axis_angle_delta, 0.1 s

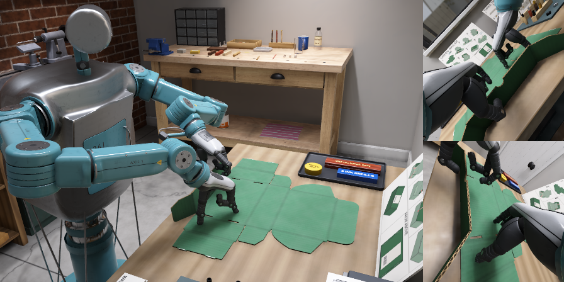R 582 -101 15, 1 0 -100, 63 78 1, 61, tips 15 -6 124, 15 94 127, 6 45 63. L 521 20 44, 23 -7 -97, -93 28 -24, 27, tips 16 -18 106, 16 -76 108, 6 -43 74. Base. Camera 922 -822 563, -40 82 -40, 90 43 -4

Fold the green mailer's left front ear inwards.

right position: -0.2 -0.4 -1.6; rotation: -0.22 0.98 -0.01 0.4; gripper: 4.6; thumb: 0.1 1.5 0.2; index: 0.1 -0.7 0.1; middle: 0.0 0.0 0.1
left position: -0.2 2.0 -0.1; rotation: -0.01 0.51 0.86 3.5; thumb: 0.0 0.0 0.0; index: 0.0 0.0 0.0; middle: 0.0 0.0 0.0
base: 0.0 0.0 0.0
